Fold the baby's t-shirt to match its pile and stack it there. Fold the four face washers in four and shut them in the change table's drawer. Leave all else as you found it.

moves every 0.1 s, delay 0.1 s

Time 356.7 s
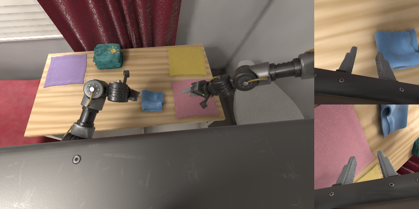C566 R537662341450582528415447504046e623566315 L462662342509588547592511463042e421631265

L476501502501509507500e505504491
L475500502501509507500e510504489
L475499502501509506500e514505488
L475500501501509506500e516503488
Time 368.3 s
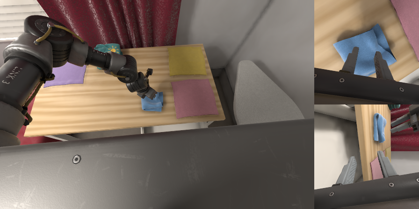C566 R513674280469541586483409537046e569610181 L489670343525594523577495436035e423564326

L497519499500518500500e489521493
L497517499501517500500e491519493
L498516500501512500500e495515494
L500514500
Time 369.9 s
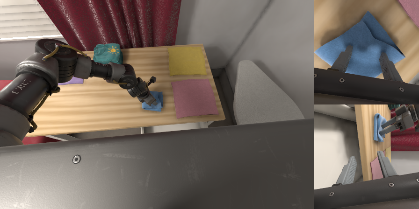C566 R513674280469541586483409537046e569610181 L490682340530594516558495419065e421577322

L505501493
L504501494500500500511
L504501493500500500500
L503501495
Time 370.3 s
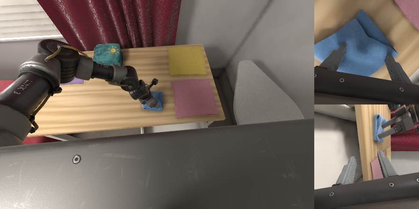C566 R513674280469541586483409537046e569610181 L492682337530594517558497419088e422578321

hold
L501501498500500500500
hold
hold
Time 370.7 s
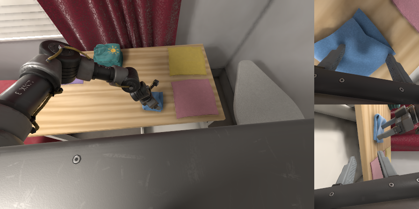C566 R513674280469541586483409537046e569610181 L493682336529594518558498419088e423578321

hold
L500496499
L500491499
L500487500
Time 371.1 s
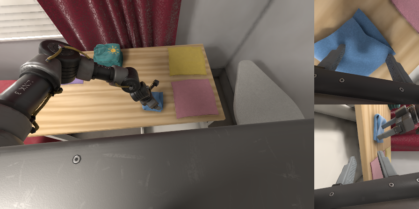C566 R513674280469541586483409537046e569610181 L493681336529594518558498419088e422578321

L499486500500498500490e499488504
L493490503500492500500
L487496505500485501480
L483500506500481501500
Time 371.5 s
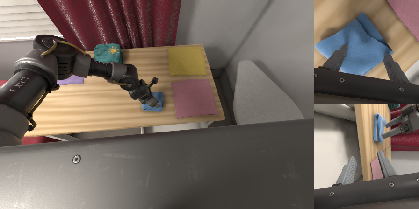C566 R513674280469541586483409537046e569610181 L491677336528594520564498423071e421574323

L485500506500481500489
L486500506501480500500
L488501505501480501490e500505498
L491501503500480501500e504504499
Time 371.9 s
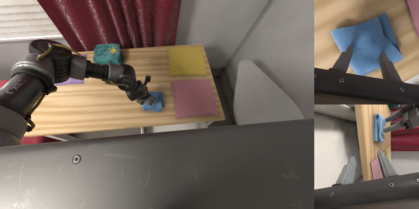C566 R513674280469541586483409537046e569610181 L485677339521594528582498443049e418577321

L493501503500480501490e506506499
L495501502500480501500e508508498
L496502502501482501500e509508498
L498505501501488501500
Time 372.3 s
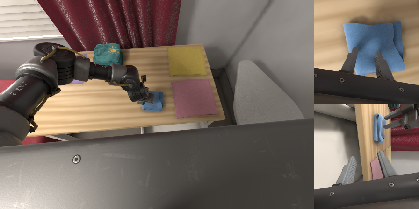C566 R513674280469541586483409537046e569610181 L482677340511594532595499468036e419579320

L499509500
L500512500
L500514499
L500511499
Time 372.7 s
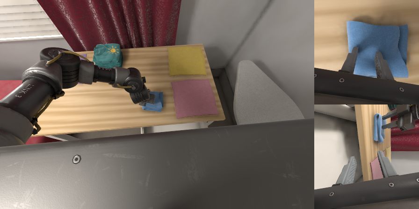C566 R513674280469541586483409537046e569610181 L482681340508594533597500475036e422582319

hold
hold
hold
L502501497500504500500
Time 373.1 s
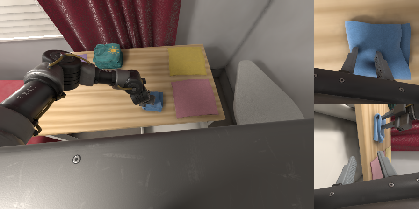C566 R513674280469541586483409537046e569610181 L482683340508594534597500475036e422584319

L504501494500509500500
L505501492499512500500
L506501491499513500500
L506501490500514500500e499495502
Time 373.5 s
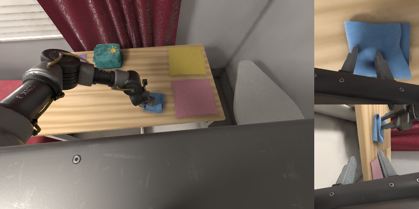C566 R513674280469541586483409537046e569610181 L483682338512594532593500464036e421583319

L507501489500515500500e499495502
L507501488500516500500e500495502
L507502487499517500500e500495502
L508501487499518500500
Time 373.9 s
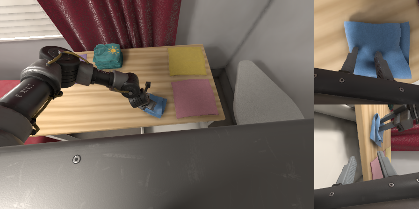C566 R513674280469541586483409537046e569610181 L486683334518594529584501446036e421581320

L508501487499519500500
L509501486500519500500
L508501486500519500500
L508501486500519500500e496504498
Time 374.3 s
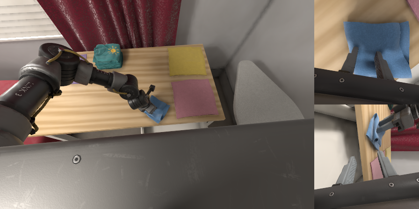C566 R513674280469541586483409537046e569610181 L489683329525594524568500427036e421580320

L509501486499520500500
L508502486499519500500
L508501486500519500500e500502499
L508501487500518500500e498506497
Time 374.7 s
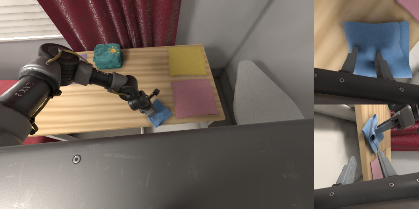C566 R513674280469541586483409537046e569610181 L492683324530594516547500412036e421580320

L508501487500518500500
L507501488500517500500
L507501488500516500500
L507501489499515500500
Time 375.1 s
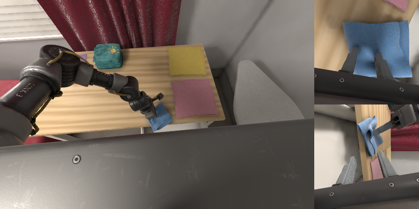C566 R513674280469541586483409537046e569610181 L495683319533594509525501403036e421581320

L506501490499514500500
L505501491500513500500
L505501492500511500500
L503501494500507500500e502503499
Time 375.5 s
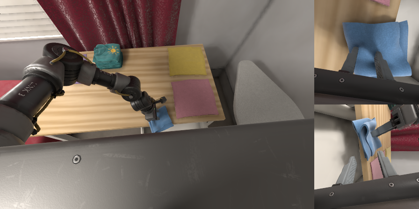C566 R513674280469541586483409537046e569610181 L498683316534594503507500400036e423580321

hold
hold
hold
R497508502503500501506 L500502498
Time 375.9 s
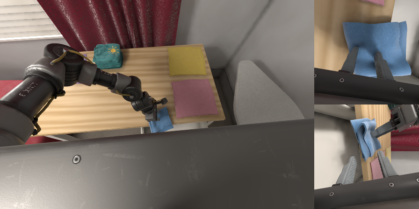C566 R513674280469541586483409537046e569610181 L498683315534594501503500400036e424580320

R494516505505501503512 L501501497
R491519508507501504500 L501501496
R491517510507500504509 L501501496
R491513511506500504500 L501502496
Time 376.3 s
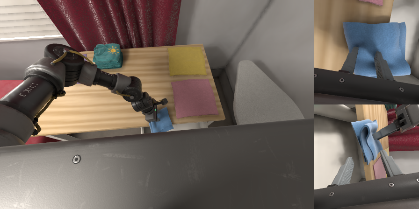C566 R510680283468533589487406531064e566614185 L499683314534594501503500400036e424580320

R492509512505501504500 L501501496
R492505514504500502500
R492503516 L500501498
R492502519500500500500
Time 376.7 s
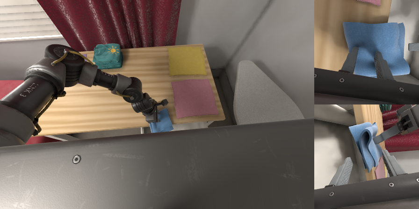C566 R507683288467526591491403524065e563619191 L499683313534594501503500400036e424581320

R492501521
R492501524
R492501523
R495501515
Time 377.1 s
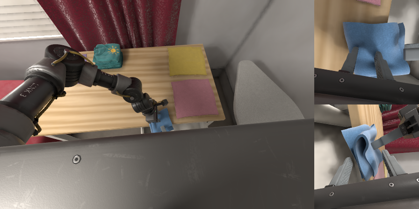C566 R504684297468526591491403524065e560623197 L499683313534594501503500400036e424581320

R498500506
hold
hold
R500499500500500500488
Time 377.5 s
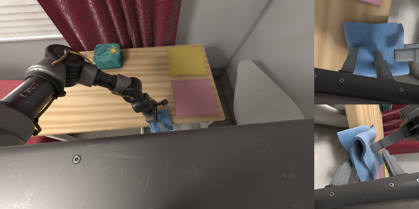C566 R503684299468526591491403524065e559624200 L499683313534594501503500400036e424581320

hold
R500500500
hold
R500500500500500500488
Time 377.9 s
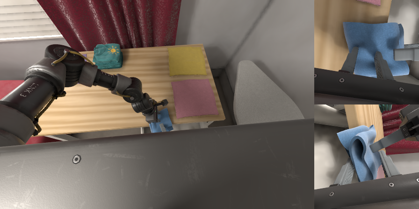C566 R503684299468526591491403525053e559624199 L499683313534594501503500400036e424581320

hold
hold
R500501500
R500501501500500500488
R499501501
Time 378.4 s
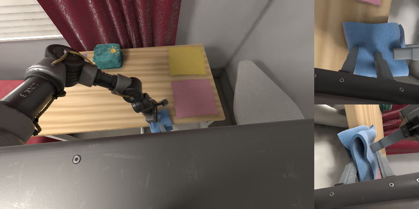C566 R503684299468526591491403525041e559624199 L499683313534594501503500400036e424581320

R499501502500500500490
R499502502500500500490
R500502502500500500497
hold
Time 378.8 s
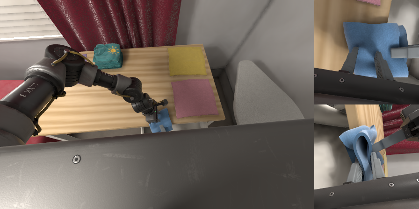C566 R502684300468526591491403525019e558625200 L499683313534594501503500400036e424581320

hold
R500500500500500500492
R500501500
R500501501500500500495
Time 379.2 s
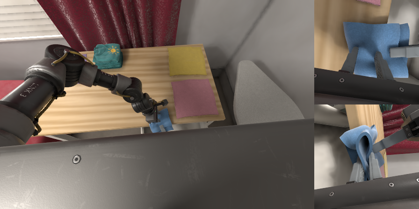C566 R502685300468526591491403524011e558625201 L499683313534594501503500400036e424581320

R500501501500500500495
R500501500500500500495
R500501500500500500495
R500501500500500500495
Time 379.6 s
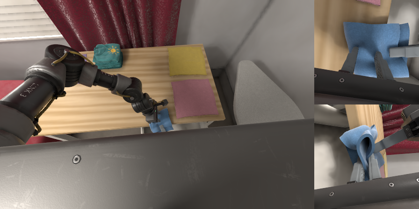C566 R502685300468525591492403524010e558625201 L499683313534594501503500400036e424581320

hold
hold
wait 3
R500500499499500500512
R501500497499500500532
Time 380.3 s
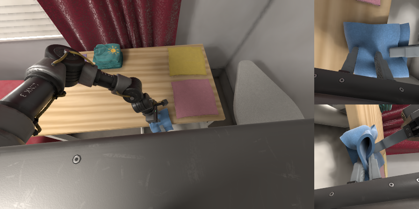C566 R502685300468525591492403524009e558625201 L499683313534594501503500400036e424581320

R502500494
R504501491500500499524
R505501486
R506501481500500500519
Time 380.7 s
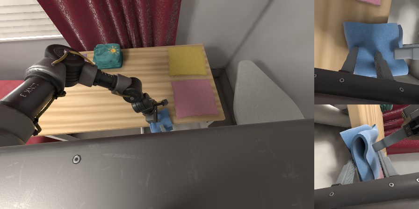C566 R503685298468526591491403525055e559624199 L499683313534594501503500400036e424581320

R508502476
R509503473500500500506
R508503477
R506502484
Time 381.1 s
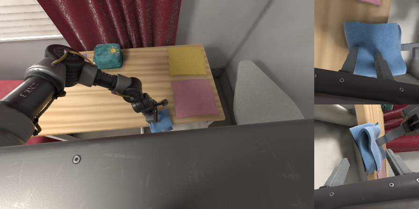C566 R506686289468526591491404525079e562621194 L499683313534594501503500400036e424581320

R503501493
hold
hold
R499502514500500500496
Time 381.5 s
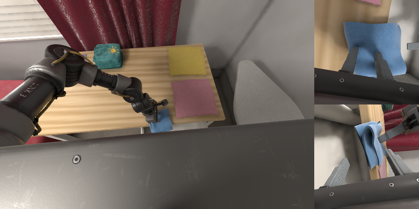C566 R508686285468526591491404525079e563620192 L499683313534594501503500400036e424581320

R497503528500500500493
R494503535
R492502532
R491501528500500500500
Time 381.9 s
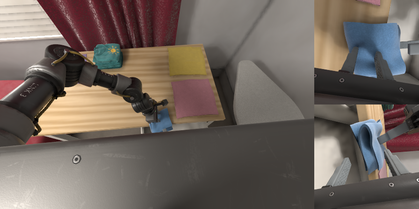C566 R507687294468526591491403524072e561623198 L499683313534594501503500400036e424581320

R492500524
R495499515
R498499506
hold
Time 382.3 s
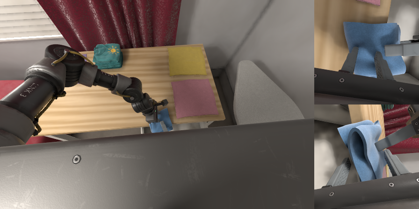C566 R503687303468526591491403524072e559627204 L499683313534594501503500400036e424581320

hold
hold
R501498498500500500494
R501496496500500500487
R502495494e500496492
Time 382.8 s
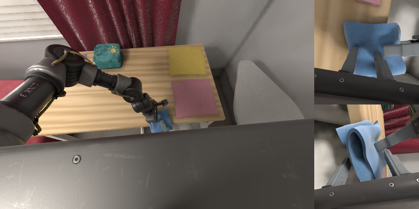C566 R503687303468526591491403524072e559627204 L499683313534594501503500400036e424581320

R502495494500500500493
R502494495
R501494496500500500493
R501494499
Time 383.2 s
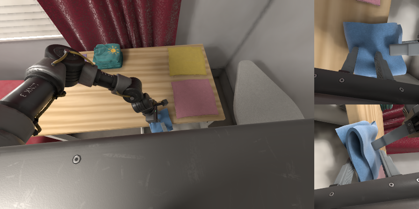C566 R504685301468526591491403525053e559625201 L499683313534594501503500400036e424581320

R500494502500500500494
R499495503
R498496504
hold
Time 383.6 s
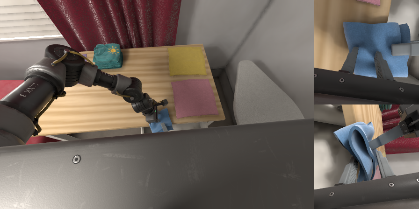C566 R504683301468526591491404525040e560624200 L499683313534594501503500400036e424581320

hold
hold
hold
R501498497500500500506 L499501502
R502497494500500500512 L499501505
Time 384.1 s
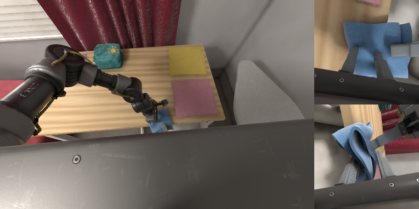C566 R504682302468526591491404525040e559624200 L499683313534594501503500400036e424581320

R504497490 L499501508
R504497489500500500507 L499501511
R504497490 L498501513
R503498492500500500504 L498501514
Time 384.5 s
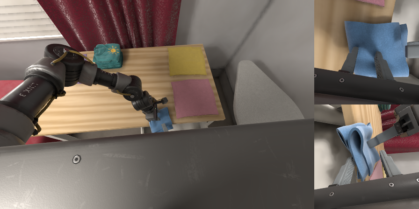C566 R505681298468526591491404525055e561623197 L499683316534594501503500400036e424580321

R500501493 L498501515
R495504495500500500505 L498501514
R491507499 L498501511
R489509504 L499501508
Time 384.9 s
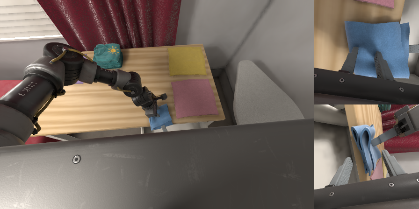C566 R505682295468526591491404525064e561622196 L498683321534594501503500400036e424580321

R489508511
R490505515
R493502517
R495501514500500500500
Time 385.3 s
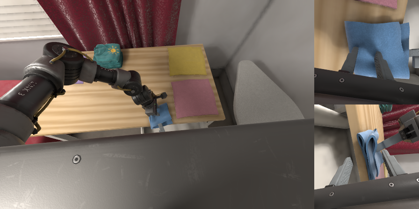C566 R500684300468526591491403525064e557624200 L498683322534594501503500400036e424579321

R497500509
hold
hold
hold
L500501498
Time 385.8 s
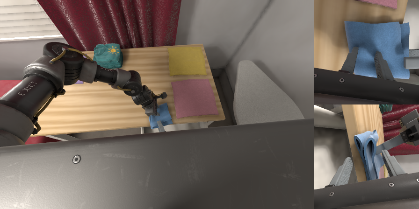C566 R499684303468526591491403524064e556626202 L498683322534594501503500400036e424579321

L500501495
L500501492
L501501490
L501501489
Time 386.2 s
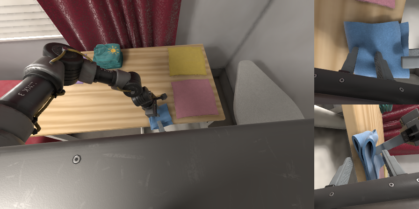C566 R499684303468526591491403525064e556626202 L498683320534594501503500400036e424580321

L501501490e502500500
L500502492
L501501494
hold
